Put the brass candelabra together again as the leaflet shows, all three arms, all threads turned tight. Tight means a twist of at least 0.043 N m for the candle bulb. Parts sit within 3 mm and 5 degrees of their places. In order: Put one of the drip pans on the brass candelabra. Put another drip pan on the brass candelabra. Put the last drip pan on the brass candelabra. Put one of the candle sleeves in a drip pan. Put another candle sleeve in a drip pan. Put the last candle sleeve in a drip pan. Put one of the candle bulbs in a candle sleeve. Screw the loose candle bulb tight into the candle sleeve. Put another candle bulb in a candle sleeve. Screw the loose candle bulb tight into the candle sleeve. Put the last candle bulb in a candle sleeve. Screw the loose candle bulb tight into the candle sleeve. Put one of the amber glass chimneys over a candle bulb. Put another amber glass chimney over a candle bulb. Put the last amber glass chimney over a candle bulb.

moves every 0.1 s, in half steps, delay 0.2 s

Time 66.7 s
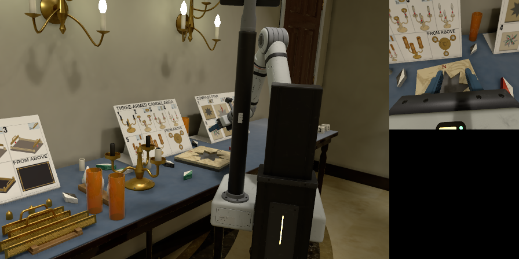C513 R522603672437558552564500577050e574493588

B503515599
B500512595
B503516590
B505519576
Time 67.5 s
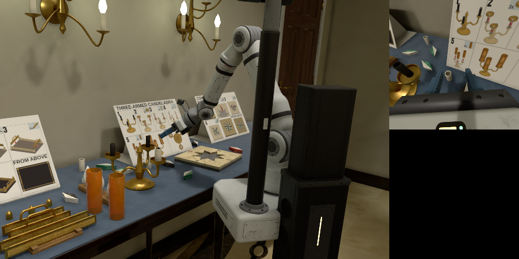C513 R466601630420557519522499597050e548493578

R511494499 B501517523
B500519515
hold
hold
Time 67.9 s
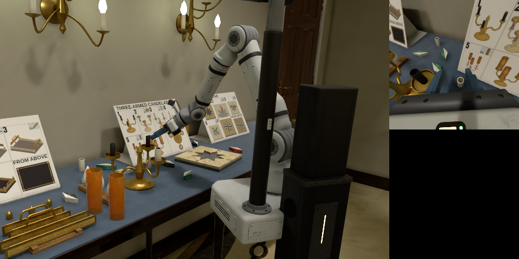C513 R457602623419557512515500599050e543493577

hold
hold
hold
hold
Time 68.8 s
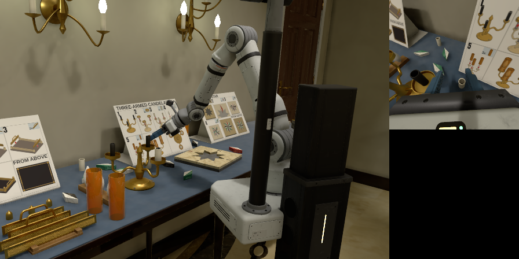C513 R456602622419557512514500599050e542493577

R513566517500502500500
R514570515
R512568515
R508552509
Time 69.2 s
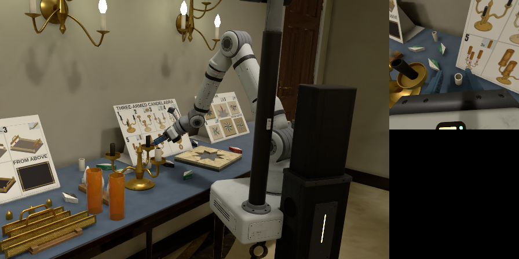C513 R458612626419557512514500599050e538498584

R504534506
R503516503
hold
hold
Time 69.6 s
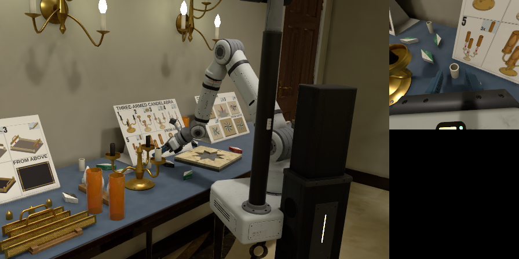C513 R460623628419557512515500599050e533505592

hold
R487512502
R474526502
R465534503
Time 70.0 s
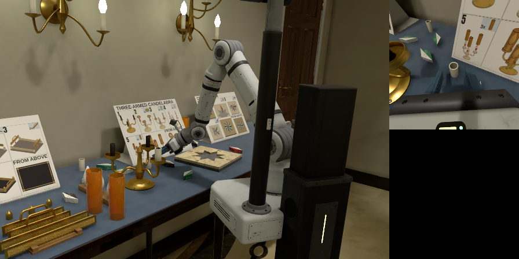C513 R460624628419557512515500599050e533506592

R465534503500500500487
R469530504
R476524502
R487512502
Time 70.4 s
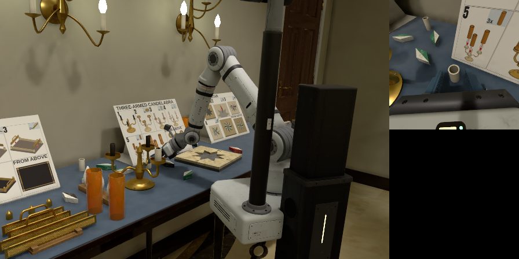C513 R453632629419558512515500599050e527511595

R496502501
hold
R500500500500500500484
hold
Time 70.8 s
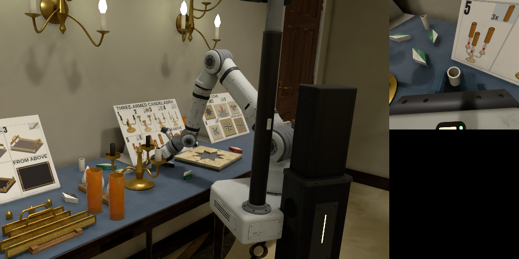C513 R450634629419557512515500599037e524515596

hold
hold
hold
R501500498500500500495
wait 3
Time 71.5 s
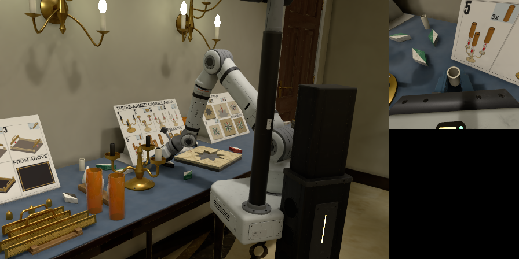C513 R450634629419557512515500599024e524515596

R500480500
R500458500
R501430496
R501414490
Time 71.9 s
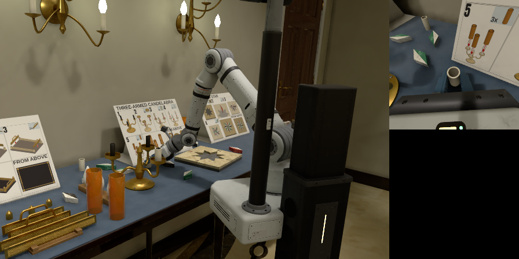C513 R450631629419558512515500599024e525514595

R501400479
R500394468
R500394462
R501396458
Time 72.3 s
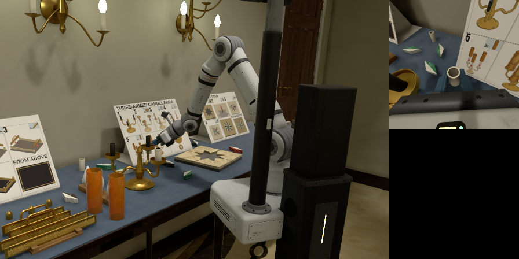C513 R450613626419557512515500599024e533502586

R504400457
R505408453
R504430451
R505454449
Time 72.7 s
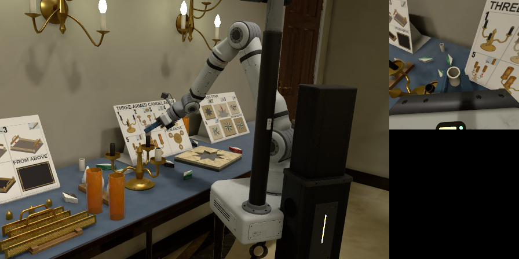C513 R451591617419558512515500599024e544490570

R507480449
R507498454
R506516468
R503526486
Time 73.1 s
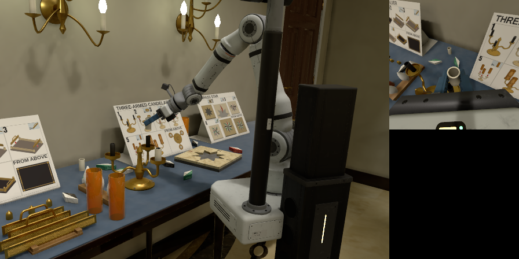C513 R452583606419558512515500599024e553484560

R499520496
hold
hold
hold
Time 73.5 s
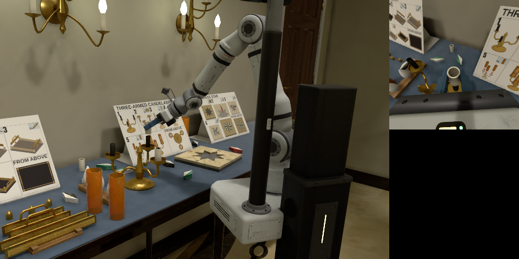C513 R453587603419558512515500599024e552484559

hold
R500504500
R500508500
R500510500
R500510500
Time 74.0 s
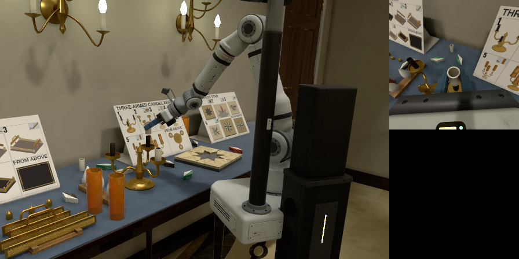C513 R453587603419558512515500599024e552485560

R500508500
R500508500
R500508500
R500506500
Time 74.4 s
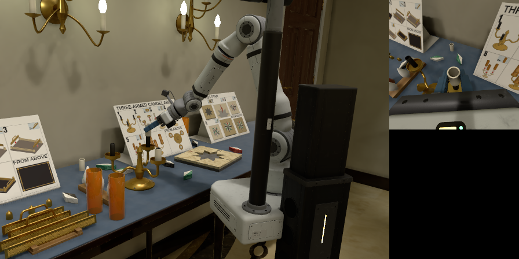C513 R453589603419558512515500599024e550485561

R500504500
hold
hold
hold
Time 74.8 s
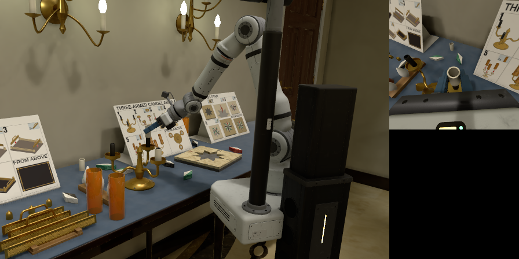C513 R453590603419558512515500599024e549486561

R500514500
R500530500
R498542499
R498542499
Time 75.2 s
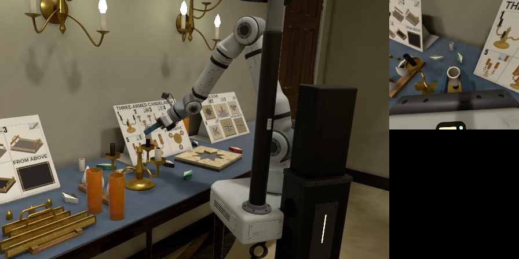C513 R453593603419558512515500599024e549486562

R500538500
R500530500500500500520
R500518500
hold
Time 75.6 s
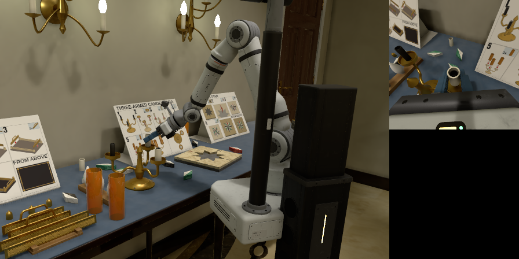C513 R453601603419558512515500599024e543489566

hold
hold
hold
R511482498
R525466496500500500506
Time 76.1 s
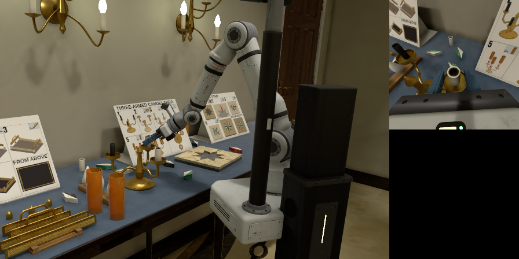C513 R453602603419558512515500599044e541490567

R531450496
R526446498
R508454501
R484464503499498497500
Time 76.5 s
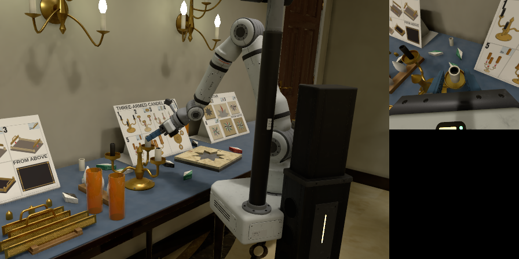C513 R457596603419557512515500599049e548487563

R459480509499496496500
R440494514499496496500
R422508518499496496500
R407520519499494496500
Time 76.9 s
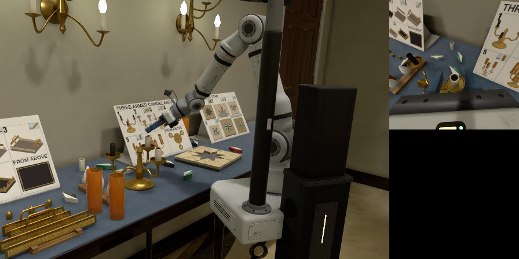C513 R454588604420559511513500599050e552485560

R397530518500494494500
R396536515500494494500
R399544512499496496500
R401552511499496496500
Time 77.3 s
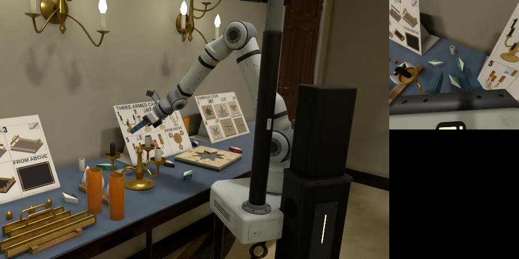C513 R436592607422562507510500600050e538491567

R406562510499496496500
R409568507499496496500
R411570506499496496500
R414570505501496496500
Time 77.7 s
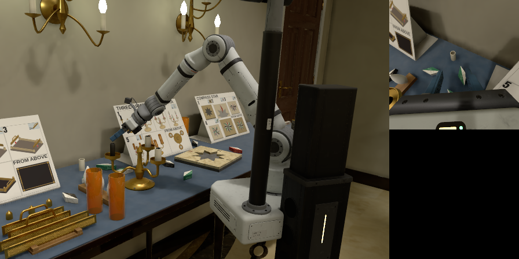C513 R415603610425565504506500600050e520504573

R421564503501496496500
R432554500499498496500
R449538500499498497500
R468526500
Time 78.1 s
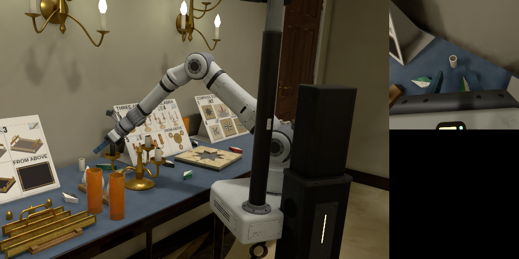C513 R397618611427568502503500600050e505520577

R485512501
hold
hold
hold
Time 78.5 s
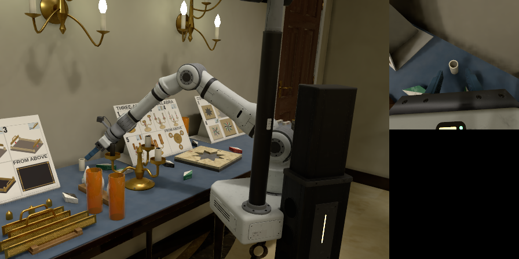C513 R389625611428569501502500600050e500529578

hold
R487512500
R475526500
R465538499
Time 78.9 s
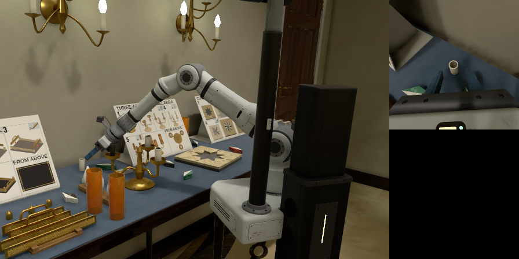C513 R389624611428569501502500600050e500529578

R464536500500500500488
R468530500
R475524500
R485514499
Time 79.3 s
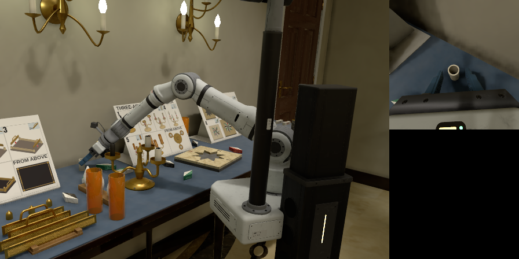C513 R382632611428569501502501600048e495537579

hold
hold
R500498500502500501483
hold
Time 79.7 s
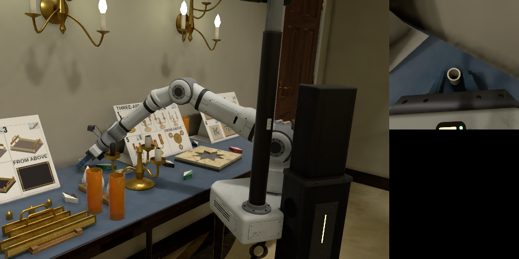C513 R379635611428569501502501600038e493542579

hold
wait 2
R502500501500500500495
hold
hold
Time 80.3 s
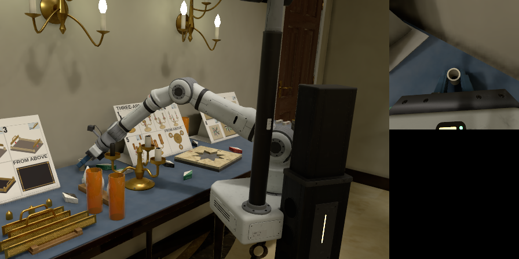C513 R379635611428569502502500600025e493542579

hold
R501480498
R504458493500498500500
R518436477500496500500
R533428458500494500500
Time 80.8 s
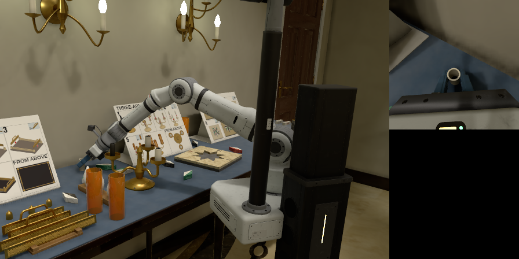C513 R379634611428569502502500600024e493541579

R546422444500492500500
R553420438499490497500
R556420435499488497500
R558420435500488500500
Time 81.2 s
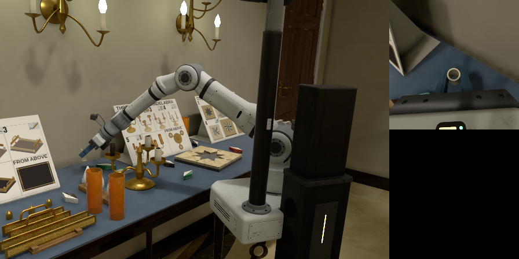C513 R385619603427569499498500600024e499526574

R559422438500488500500
R564424437500488500500
R566428436499488497500
R569432435499488497500
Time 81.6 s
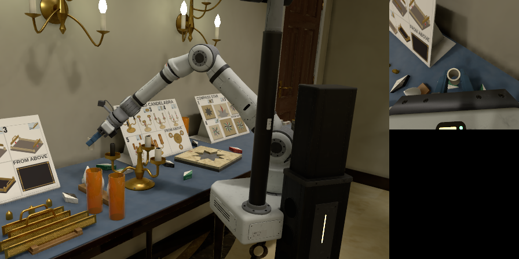C513 R397602590428569493490500600024e512509567

R570440437500488500500
R571452440500488500500
R562472449500490500500
R547492461501492498500
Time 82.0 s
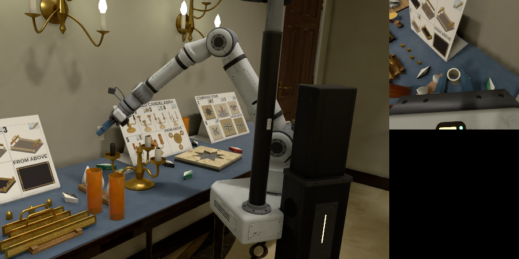C513 R411587577429569487482500598024e527495559

R529512478499494497500
R514522490
R506518496
hold
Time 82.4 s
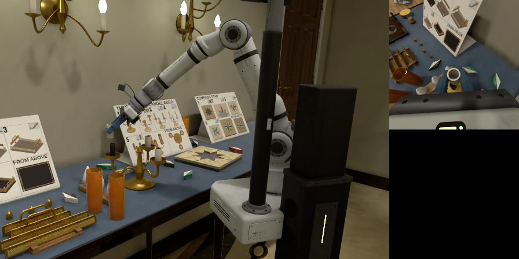C513 R422584568430569483477500597024e535490555

hold
hold
hold
R502504501
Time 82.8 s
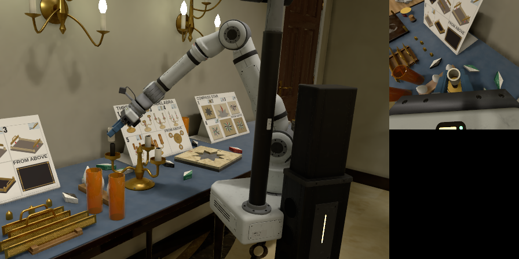C513 R423587568430569483476500597024e535490555

R504506499501500503500
R505508497
R505508497
R504508499
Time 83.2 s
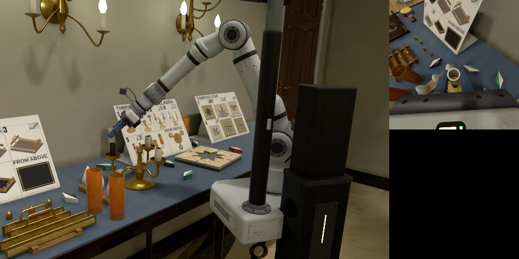C513 R423588568429569483476499597024e535490555

R502508501
R500506500
R500506500
R500506500
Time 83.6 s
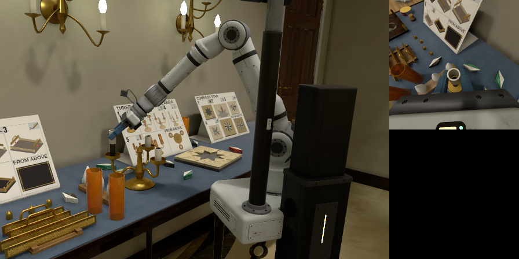C513 R424589568429569483476499597024e534490555

R500506500
hold
hold
hold
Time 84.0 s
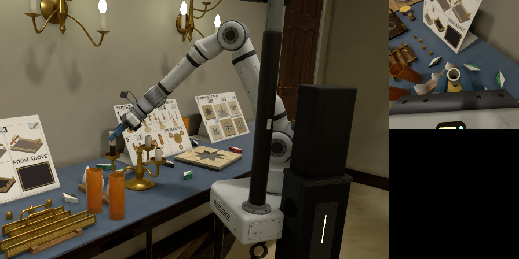C513 R424591568429569483476499597024e534491555

R500516500
R500532500
R500542500
R502542501
R502538501
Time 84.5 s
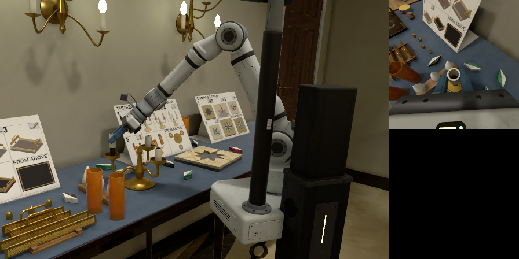C513 R424593568429569483476499597024e532492556

R500530500500500500519
R500516500
hold
hold
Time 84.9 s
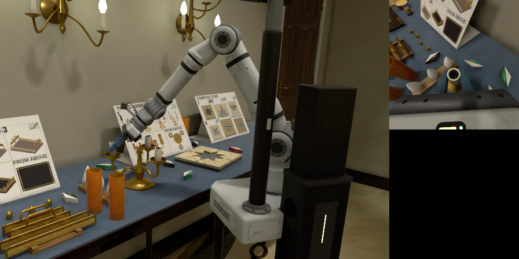C513 R424602568429569483476499597024e527495558

hold
hold
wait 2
R512484502
R524466504500498500512
